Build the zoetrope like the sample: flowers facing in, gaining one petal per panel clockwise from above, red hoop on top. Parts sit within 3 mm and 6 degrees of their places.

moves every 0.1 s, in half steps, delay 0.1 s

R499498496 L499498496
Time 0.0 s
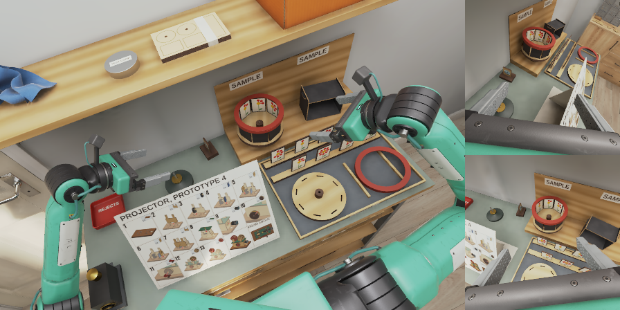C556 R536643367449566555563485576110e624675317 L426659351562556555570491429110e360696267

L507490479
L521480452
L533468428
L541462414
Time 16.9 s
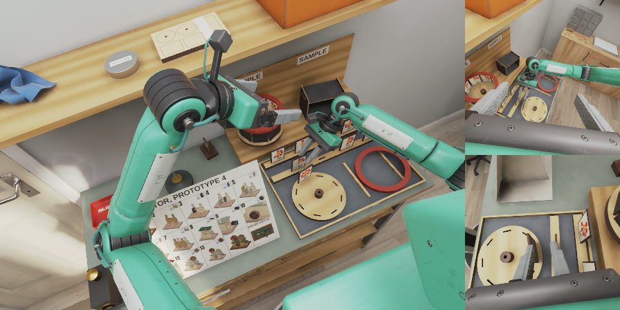C556 R531712383447580470451500587026e629680340 L505604348567556549563491423110e420648295

R502496581499516504500
R502498562500510502500
R503498548500506502500
R502498527
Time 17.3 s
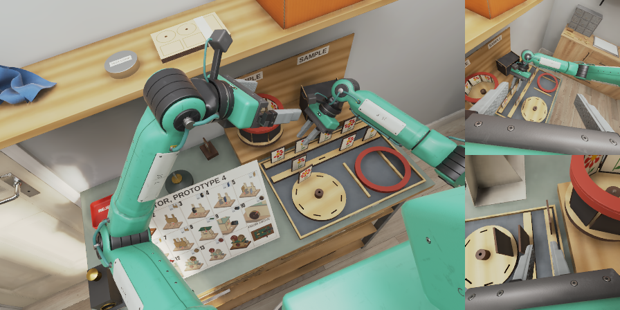C556 R532712401442578475461500592026e624677345 L505604348567556548563491423110e420648295

R500498508
hold
hold
hold
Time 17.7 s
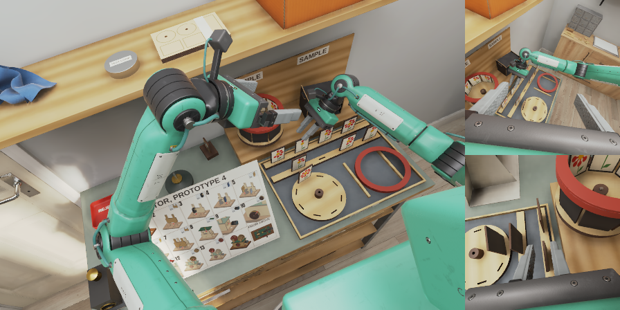C556 R532712405442578476462500593026e622676346 L505604348567556548563491423110e420648295

R500522498500500498500
R498544500501502496500
R499552498
R499544498502500499500
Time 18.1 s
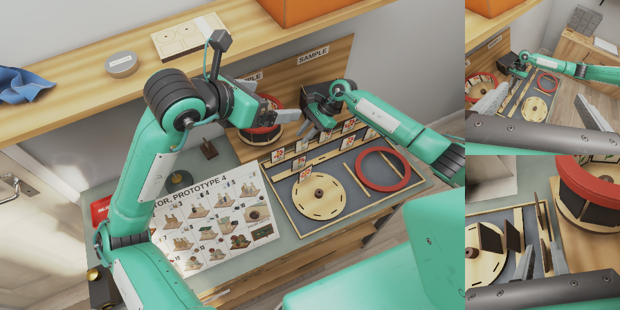C556 R532718405443579477463501593026e622676346 L505604348567556548563491423110e420648295

R500528498
R500510498
hold
hold
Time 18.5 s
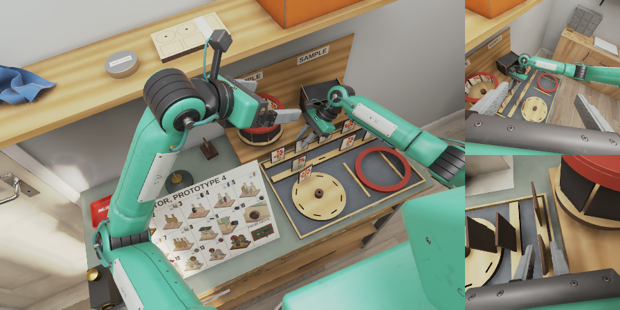C556 R532723405443579477462500593026e621678345 L505604348567556548563491423110e420648295

R500498498500500500474
hold
hold
hold
hold
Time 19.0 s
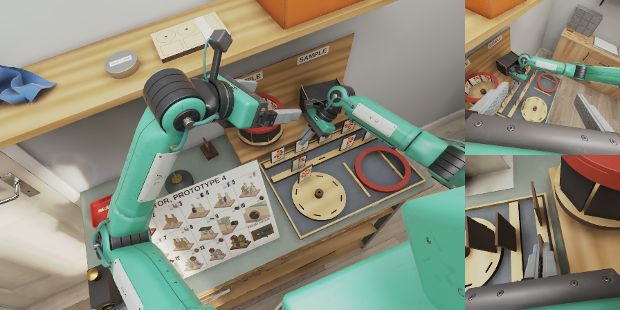C556 R532723405443579477462500593003e620678345 L505604348567556548563491423110e420648295

hold
R500478498
R504460493500502500500
R514460475500508498500e526506487
R525476453500514500500
R533488446500524502500
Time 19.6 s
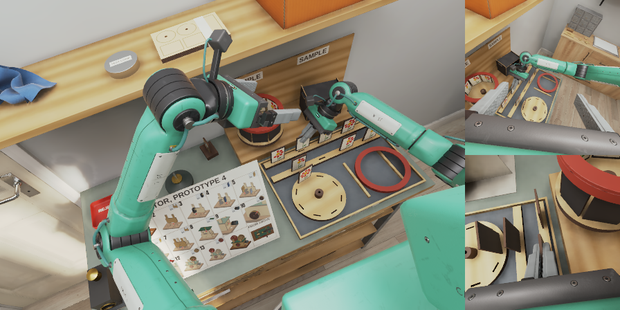C556 R533718403443579479465500594003e624678344 L505604348567556548563491423110e420648295

R540494452500534502500
R543498459498538501500
R544500463500540500500
R542502462500540500500e554516435
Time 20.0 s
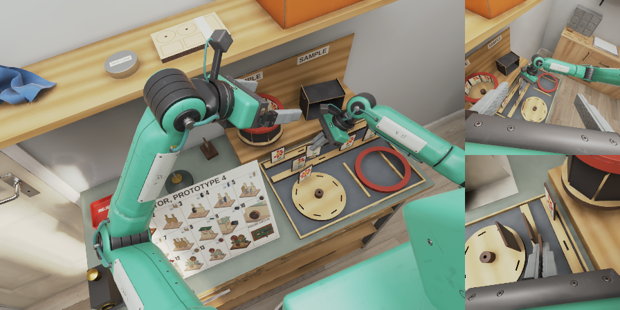C556 R540716393439579492486500599003e639682332 L505604348567556548563491423110e420648295

R540502460500540502500
R525506454500536502500
R507508450500530500500
R488512456500518500500
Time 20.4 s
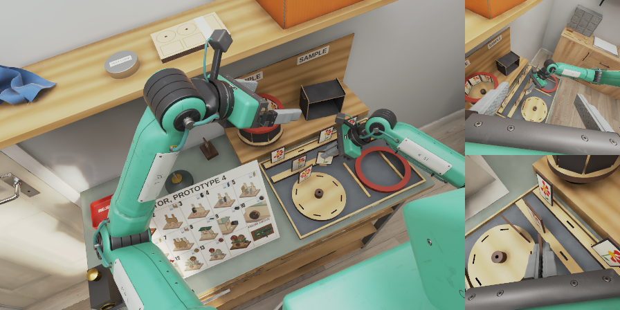C556 R548716384438578509514500599003e650685318 L505604348567556548563491423110e420648295

R479510466
R482506481
hold
hold
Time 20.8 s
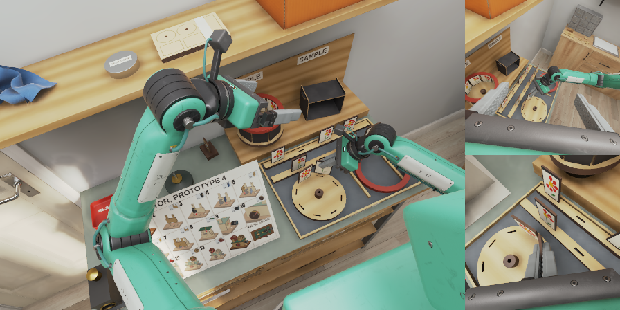C556 R545718377438578514522500598003e650688312 L505604348567556548563491423110e420648295

hold
R501498496
R497500495500500498500
R493502494
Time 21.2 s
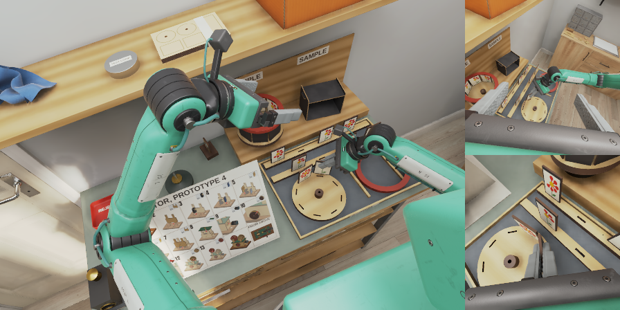C556 R545719377438578514522500598003e650688312 L505604348567556548563491423110e420648295

R493506496500498498500
R497508497
R500508498
R500510498
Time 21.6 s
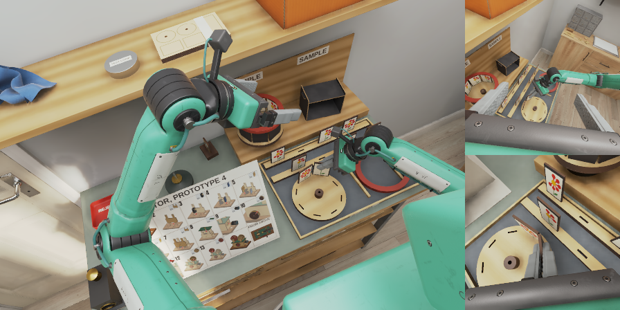C556 R543720377439578513521500598003e649688312 L505604348567556548563491423110e420648295

R500510498
R500508498
hold
hold
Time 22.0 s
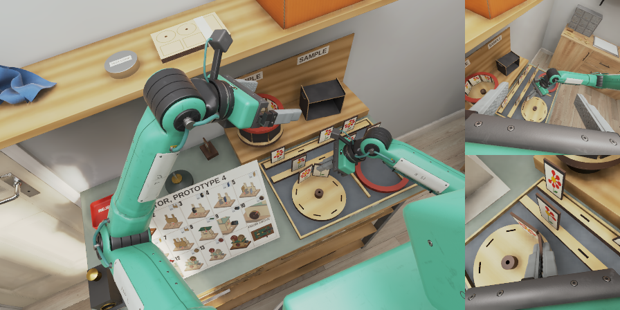C556 R544722377439578513521500598003e649688312 L505604348567556548563491423110e420648295

R490498498500486500500
R480498497500472500500
R474496498502464500500
R474494496502464500500
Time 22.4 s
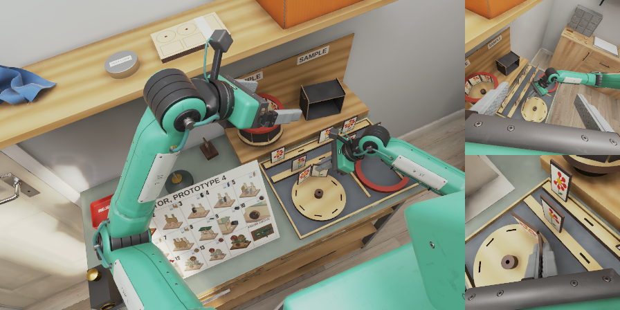C556 R542722377438578508512500599003e648687315 L505604348567556549563491423110e420648295

R475494492501464502500
R476494490500462502500e467496537
R478494489500462500500
R476494488502462500500
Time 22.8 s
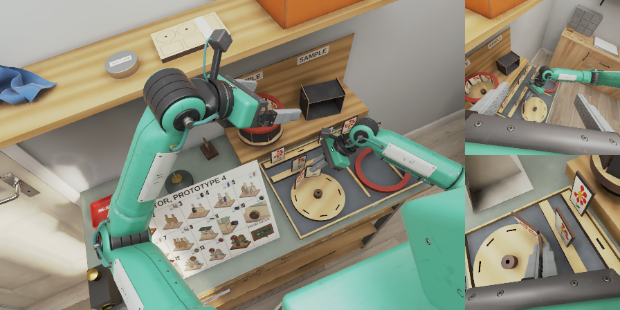C556 R537722376438578491485500599003e643686323 L505604348567556548563491423110e420648295

R478496489502462500500
R478496487500462500500
R479494483500464500500
R479494483502464500500
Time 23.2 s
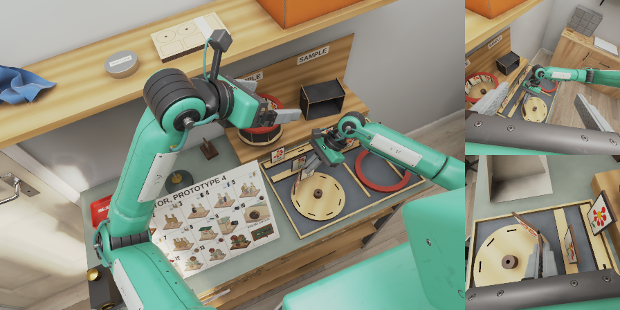C556 R532722374443578475459500591003e636684331 L505604348567556549563491423110e420648295

R484496482502464500500
R484496480500464502500
R484496480500462502500
R484496480502462500500
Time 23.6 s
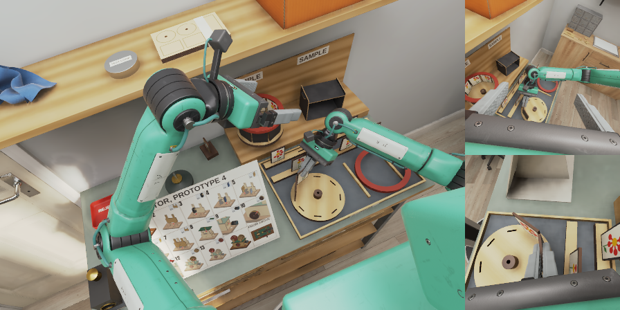C556 R528722370452578461436500577003e629682337 L505604348567556549563491423110e420648295

R487498478502464500500
R489498477500464500500e459494519
R489498475500464500500e457496517
R491498475502464500500
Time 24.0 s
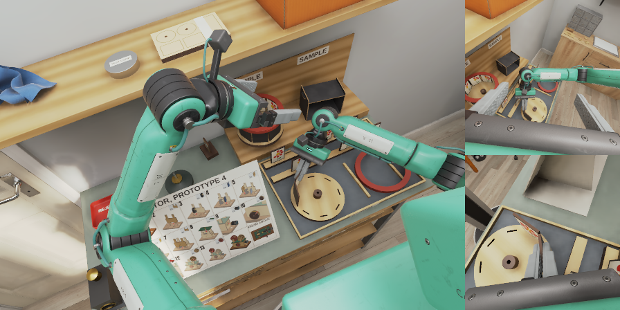C556 R525722366464578449418500558003e621681342 L505604348567556549563491423110e420648295

R493498476502466500500
R496498481500470500500
R499500487500482500500
R499500494500494500519
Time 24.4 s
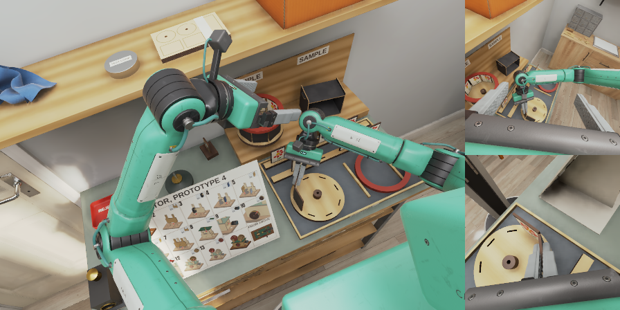C556 R524722362477578442407500536003e614679345 L505604348567556549563491423110e420648295

hold
hold
hold
hold
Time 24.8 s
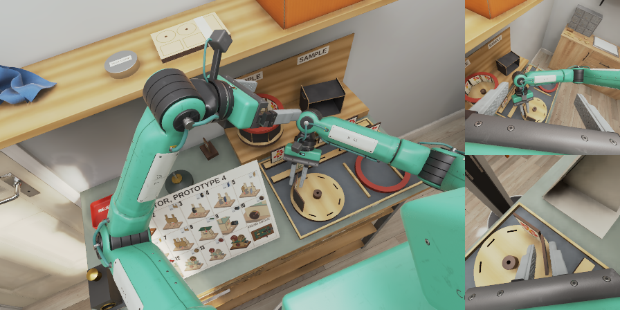C556 R523722361479578441406500533022e614679345 L505604348567556548563491423110e420648295

hold
hold
R502494499
R504464499
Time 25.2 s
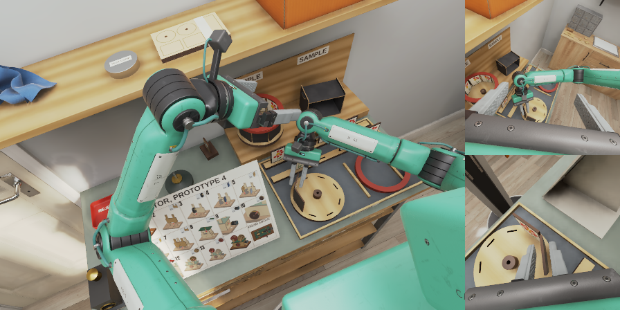C556 R523722361479578441406500533022e614679345 L505604348567556548563491423110e420648295

R511434505
R541444526500506500500
R573474548500514500500e555484503
R592492563500524500500e572488492
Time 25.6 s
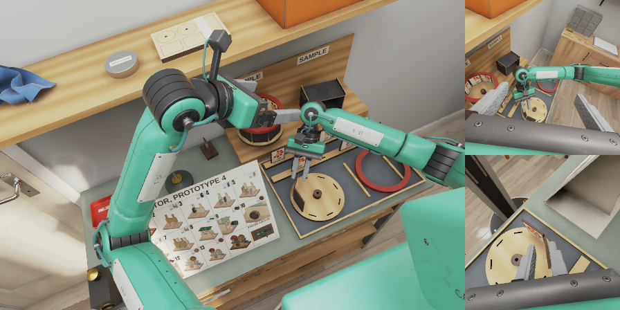C556 R527713364478578442406500535022e618676348 L505604348567556548563491423110e420648295

R596498565500532500504e575488487
R596500565500536500500
R592498565500538500500
R591498566500540500500
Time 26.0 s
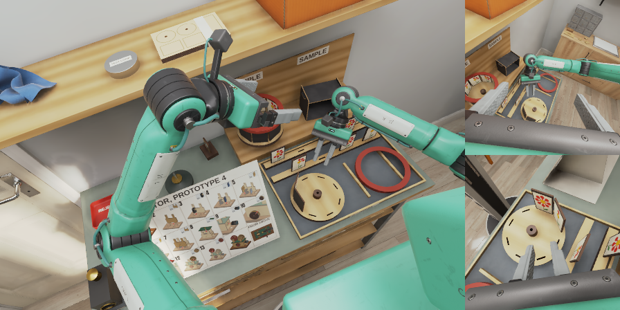C556 R547712378466578448416500554026e634673345 L505604348567556548563491423110e420648295

R591500566500540500500
R593500567500540498500
R594500565500540498500
R593500567500538500500e541484483
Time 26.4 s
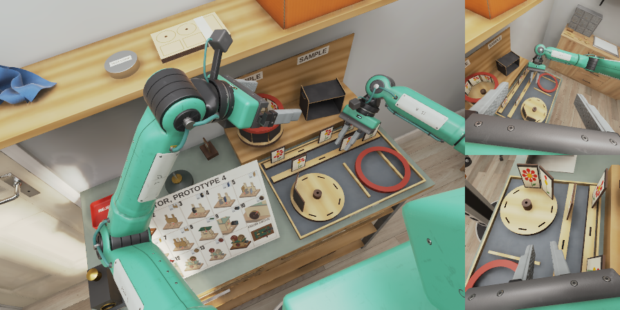C556 R566712392453579460435500576026e649669341 L505604348567556548563491423110e420648295

R592500565500536500500e532486487
R586500561500530498500e524484495
R578498555500524498500e516484502
R562498543500514500500
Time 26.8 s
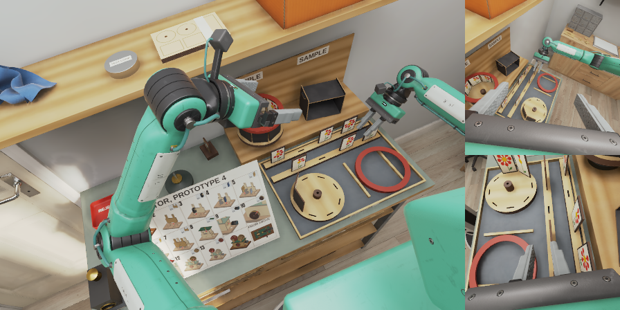C556 R586712406445579474457500590026e657665337 L505604348567556548563491423110e420648295

R545498529
R522498511
R506496501
hold
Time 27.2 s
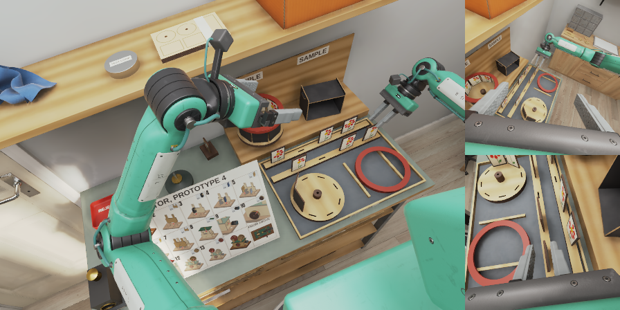C556 R596712413443579477463500593026e658663339 L505604348567556548563491423110e420648295

hold
hold
R499498498
R497498497
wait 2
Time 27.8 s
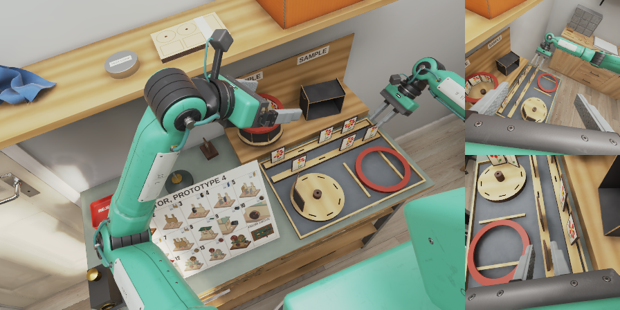C556 R596712414443579477462500593026e658663339 L505604348567556548563491423110e420648295

hold
R499520498500500498500
R498542500
R496548501500500498500
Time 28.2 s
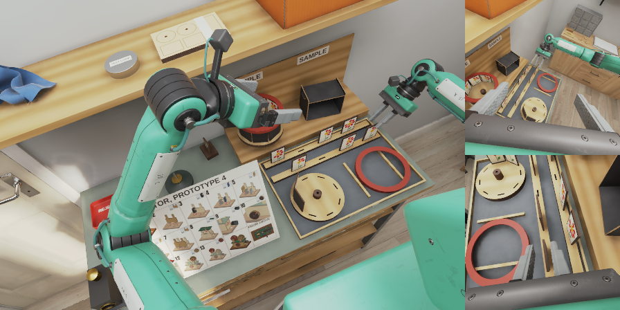C556 R596715414444579477462500593026e658663339 L505604348567556548563491423110e420648295

R496540501500500498500
R498524500
hold
R501500496
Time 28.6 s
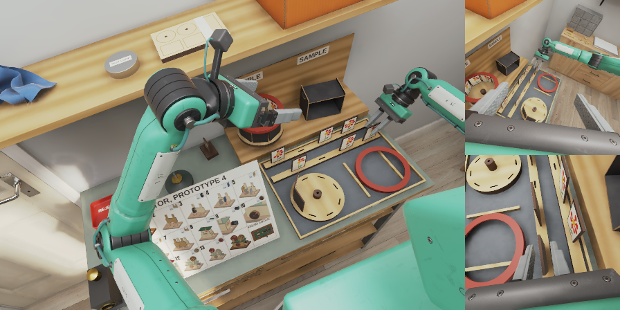C556 R596723414444580477462501593026e655665339 L505604348567556548563491423110e420648295

R499498496500500498474
R499498498
hold
hold
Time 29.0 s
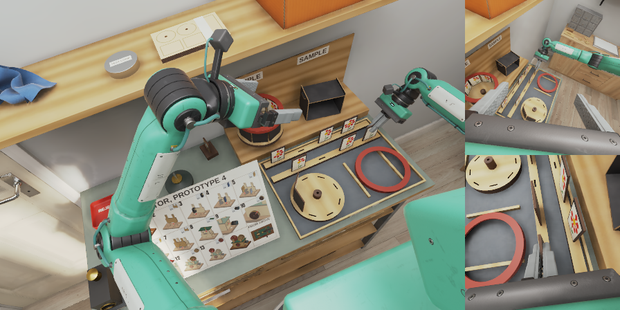C556 R596723414445580477462501593003e655665339 L505604348567556548563491423110e420648295

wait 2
R500476498
R502458492
R505460468
R499476442
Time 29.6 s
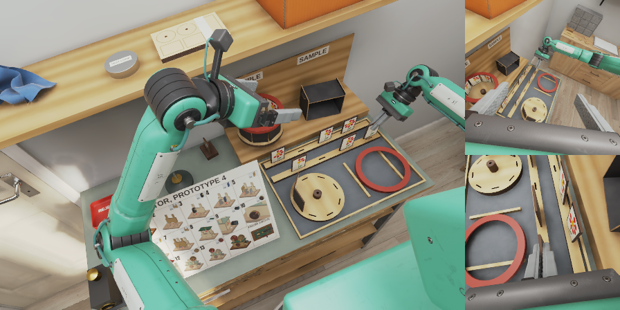C556 R596719414445580477462501593003e656664339 L505604348567556548563491423110e420648295

R464486436
R423492441e493522484
R399498448500498500500e472532496
R394498451500496502500e465532502
